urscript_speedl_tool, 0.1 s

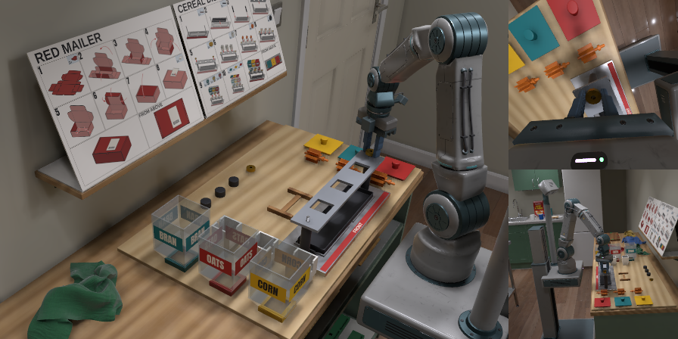R 372 806 1394, 0 100 0, 59 0 -81, 29. Base. Camera 967, 2 54 84, 100 -4 0

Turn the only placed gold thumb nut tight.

speedl(in_tool([-0.001, -0.004, 0.001, 0.06, -0.02, 2.05]), a=5)
rq_move(207)
set_base([0.000, 0.000, 0.00])
